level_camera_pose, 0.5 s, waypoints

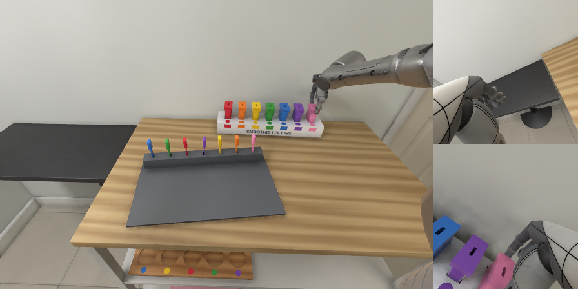R 411 428 775, 0 100 1, 10 -1 100, 34, tips 13 17 134, 17 84 135, 7 49 67, -11 47 60. L -493 221 285, 0 100 0, 31 0 -95, 104, tips 9 10 133, 25 -112 135, 7 -113 135, -11 -113 131. Base. Head -18 39. Camera 1349, 0 63 77, 100 0 0
R603607444500600501510499600034t500500500i500500500m500500500r500500500 L377555321500600500531500405104t500500500i500500500m500500500r500500500 B500500500 E500500

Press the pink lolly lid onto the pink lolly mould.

R603609444500600501510499600019t503518497i501482497m500500501 E501500
